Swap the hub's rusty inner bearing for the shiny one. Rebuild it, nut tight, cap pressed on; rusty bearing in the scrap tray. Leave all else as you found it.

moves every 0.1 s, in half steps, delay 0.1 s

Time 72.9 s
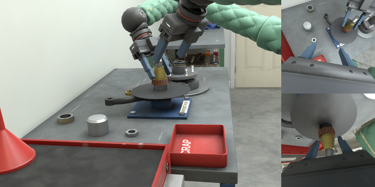C516 R511561512536581454579500561062e554504647 L513538465464581547579500561075e608498337

R502500501500500500460
R504498501500500500460
R504498501500500500490
R502498501500500500490
R502498501500500500490
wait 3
R502474501
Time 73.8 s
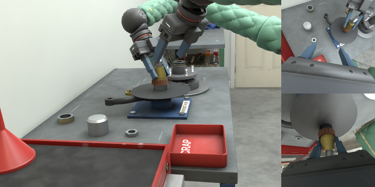C516 R511562512536581454579500561042e554504647 L513538465464581547579500561075e608498337

R502448501
R502422501e503474488
R502406501e506466485 L503496505
R502402501e506468485 L500498523
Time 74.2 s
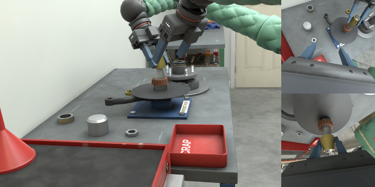C516 R511547512536581454579500561042e556498646 L513538465464581547579500561075e608498337

R500412506e504478486 L499500545
R492442525e504492499 L494498571
R482472547e507508514 L490498593
R473490573e509522527 L489498605
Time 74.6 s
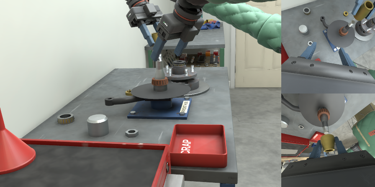C516 R509534517536581454579500561042e559495648 L512538479464581547579500561075e598491347

R467500588e514528535 L492500603
R468502585e511528530 L494502602
R473502572e509524523 L495508600
R481500551 L493526591
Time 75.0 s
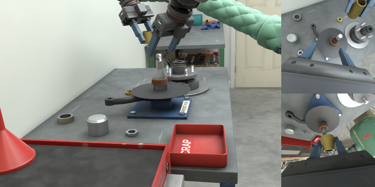C516 R501535535536581453579500561042e564501656 L510540502464581546579500561075e585482364

R488498530 L492546579500500500500
R494498515 L496558555e448502557
R498496508 L501562529
L503548511
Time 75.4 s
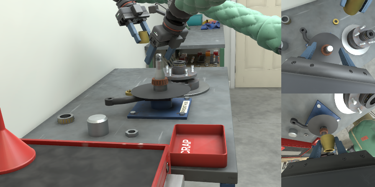C516 R499535540536581454579500562042e565502658 L508552515464581546579500561075e576481375

R502496499 L503530503
L502516499
L502508499
R502496499 L502502499
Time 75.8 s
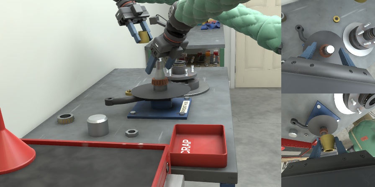C516 R499535540536581454579500561042e565502658 L508557516464581546579500561075e574483376

L502500499
hold
hold
hold
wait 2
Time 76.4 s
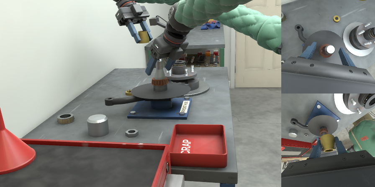C516 R499535540536581454579500561042e565502658 L508558516464581546579500561075e574483376

R503496497 L503496497
R503494495 L503496495
hold
hold
hold
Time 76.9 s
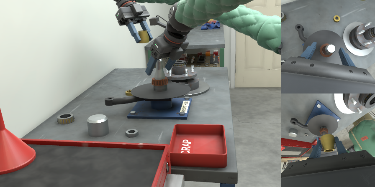C516 R499535540536581454579500561042e565502658 L508557515464581546579500561075e574483376

L502516501
L502532501e481514510
R502498499 L502532499
L504524499
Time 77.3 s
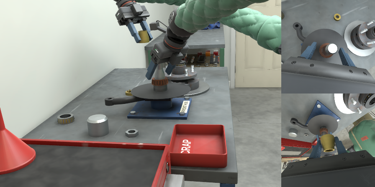C516 R499535540536581454579500561042e565502658 L508563516464581546579500561075e573484377

L502516499
L502508499500500500460
L502504499500500500460
L502502499500500500460
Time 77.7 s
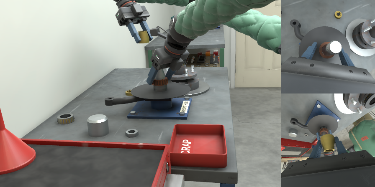C516 R499535540536581454579500561042e565502658 L508566516464581546579500561054e572485377

L502500499500500500460
L502500499500500500490
L502500499500500500490
L502500499500500500490
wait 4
L502474499
L502446499e508490500
L502414499
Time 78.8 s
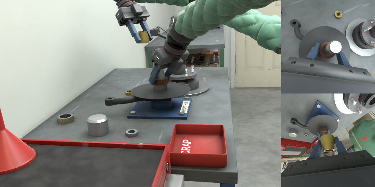C516 R499535540536581454579500561042e565502658 L508563516464581546579500561054e573483377

L504394499
L504390499
L503402495e515484500
L504434485502498501500
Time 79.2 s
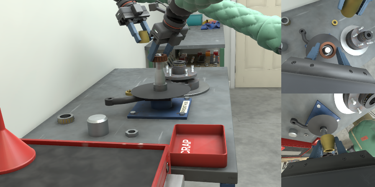C516 R499535540536581454579500561042e565502658 L509542516464581546579500561054e579478375

L506462470501496502500
L512502445500494500500
L518528424500490500500
L520542408500488500500e537528437
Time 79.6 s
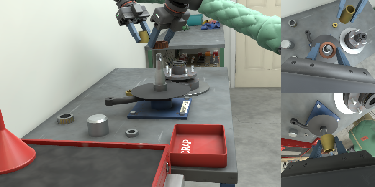C516 R499535540536581454579500561042e565502658 L510537507462581545577500564054e586480366

L524546401500488500500e544530433
L524546401500488500500e545538431
L523546403500488500500e544544433
L522548400498488499500e548546434
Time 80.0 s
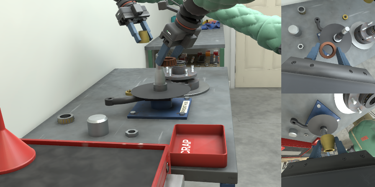C516 R499535540536581454579500561042e565502658 L514548486458581542570500571054e598487350

L522546400498488499500e549550438
L522546400500488500500e553554437
L523546403500488500500e557556440
L524546399500486500500e561560441
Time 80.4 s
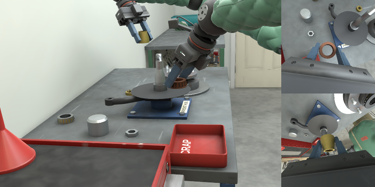C516 R499535540536581454579500561042e565502658 L518559464454581538564500577054e612498335

L522546400500486500500e562562446
L520542408500488500500e560560453
L519538418500490500500e556556461
L515526442498492499500
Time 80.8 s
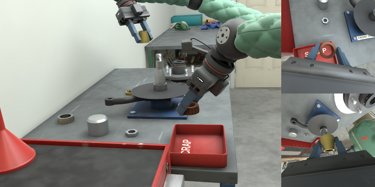C516 R499535540536581454579500561042e565502658 L523570443451580534556500583054e627511324

L510516463
L506508479500498500500
L503502488500498500500
L503498495
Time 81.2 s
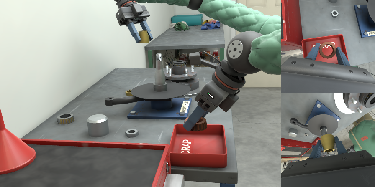C516 R499535540536581454579500561042e565502658 L524574435450581532553500585054e632516321

hold
hold
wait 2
L501496502
L501496504
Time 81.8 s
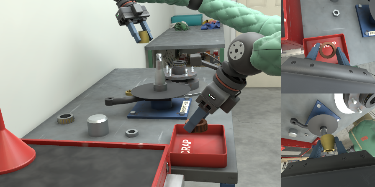C516 R499535540536581454579500561042e565502658 L525574435450581531553500585054e632516321

hold
hold
hold
L502508501
L502522501e484520498
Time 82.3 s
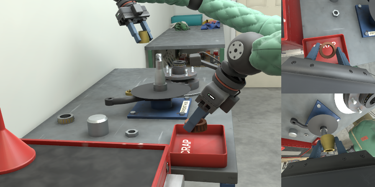C516 R499535540536581454579500561042e565502658 L524574435450581531553500585054e632516321

L502540499e480536497
L502552499
L502544501
L501530502
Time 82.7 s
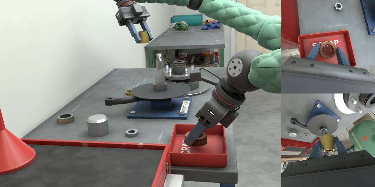C516 R499535539536581454579500561042e565502658 L524585435450581531553500585054e630522320

L503516503
L504508501500500500514
hold
L502498501
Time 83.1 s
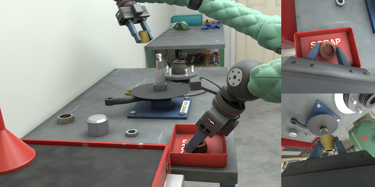C516 R499535540536581454579500561042e565502658 L524588435450581531553500585062e629524319

hold
hold
hold
L502474501500500500507
L499448502e499478504
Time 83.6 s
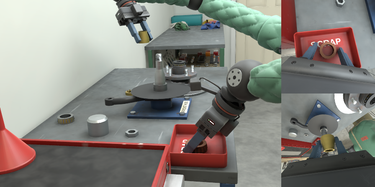C516 R499535540536581454579500561042e565502658 L524587435450581531553500585075e629523319

L489426510e486464513
L476418521500502500500e470458521
L449436536500506500500e440452534
L427466551500508500500e412454545
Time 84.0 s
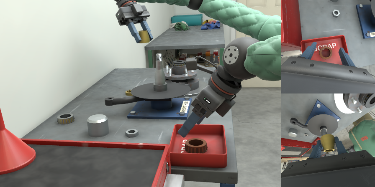C516 R499535540536581454579500561042e565502658 L520572438451581532554500584075e624514324

L417486559499510502500e399460554
L414498560499510502500e396470558
L414498560499508502500e398478560
L416500561500508500500e399486563
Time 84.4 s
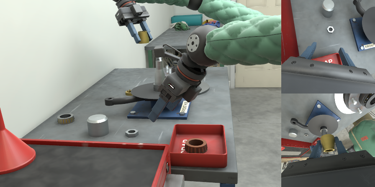C516 R499535540536581454579500561042e565502658 L501570450453581535560500580075e604507335

L416500559500510500500e405494562
L417500557501508502500e409500563
L415500558501508502500e411506566
L415500558499510502500e412512568
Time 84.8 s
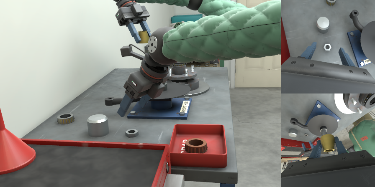C516 R499535540536581454579500561042e565502658 L482571464456581538565500576075e585505349

L415500558499510502500e413518570
L415498556501508502500e418522570
L415498556502508501500e419528572
L418498555500508500500
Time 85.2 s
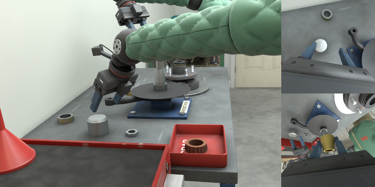C516 R499535540536581454579500561042e565502658 L463571477459581542571500571075e569508364

L417502557499508502500
L415500558501508502500
L415500556501508502500
L418500553499508502500
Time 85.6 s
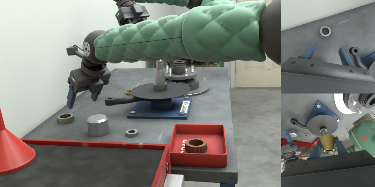C516 R499535540536581454579500561042e565502658 L443572490462581544575499566075e554514380

L428510547499508502500
L443522537499506502500e452546572
L468526521e469536548
L488524507e481532526
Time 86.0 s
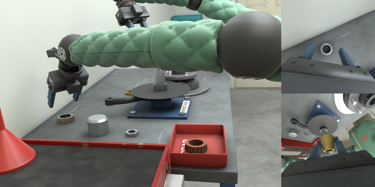C516 R499535540536581454579500561042e565502658 L429576501464581546579500562075e545521393

L499514498502500501500e486528515
L502508499
L502502499
hold
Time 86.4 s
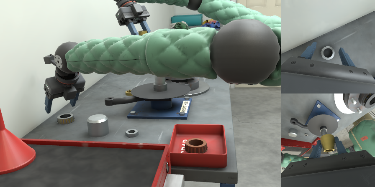C516 R499535540536581454579500561042e565502658 L428580501464581547579500561075e545523394

hold
hold
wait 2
L503496497
L505496495
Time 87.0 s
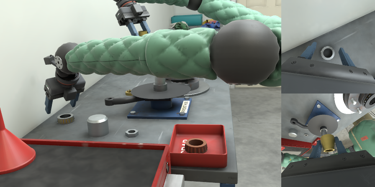C516 R499535540536581454579500561042e565502658 L428580501464581547579500561075e545523394

hold
hold
hold
L509514496499500502500
L518532494
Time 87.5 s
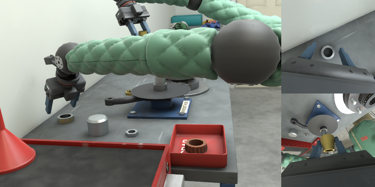C516 R499535540536581454579500561042e565502658 L428580500464581547579500561075e545523393

L514532493
L507526496
L503516497
L502508499500500500460
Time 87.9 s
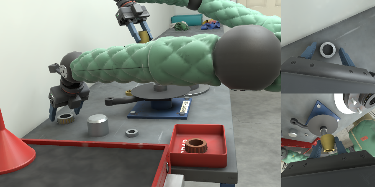C516 R499535540536581454579500561042e565502658 L430588500464581546579500561075e545526391

L502502499500500500460
L502502499500500500460
L503500497500500500460
L503500497500500500490
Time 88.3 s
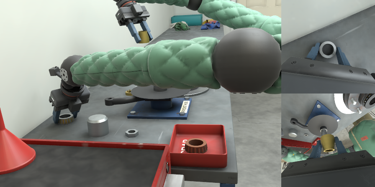C516 R499535540536581454579500561042e565502658 L430589500464581546579500561054e545526391

L502500499500500500490
L502500499500500500490
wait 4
L502474499
L506446500
L514412502e503466511
